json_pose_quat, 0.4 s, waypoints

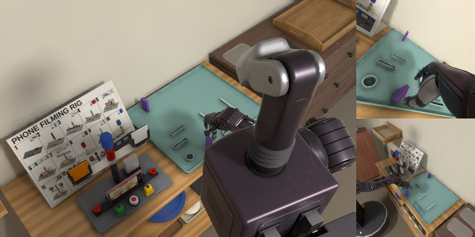R 545 -175 113, 0 0 -100, 100 1 0, 31, tips 13 9 105, 13 69 105, 5 36 63, -8 34 55, -17 33 50. Base. Camera -200 250 1184, 61 -24 -76, -38 -93 -1
{"arm": {"position": [0.545, -0.175, 0.113], "rotation": [0.002, -0.703, -0.711, -0.001], "gripper": 0.031, "thumb": [0.013, 0.009, 0.105], "index": [0.013, 0.069, 0.105], "middle": [0.005, 0.036, 0.063], "ring": [-0.008, 0.034, 0.055], "little": [-0.017, 0.033, 0.050]}, "base": [0.000, 0.000, 0.000]}

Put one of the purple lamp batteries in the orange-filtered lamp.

{"arm": {"position": [0.544, -0.174, 0.102], "rotation": [0.000, -0.712, -0.702, 0.000], "gripper": 0.032, "middle": [0.006, 0.036, 0.063], "little": [-0.018, 0.033, 0.050]}}
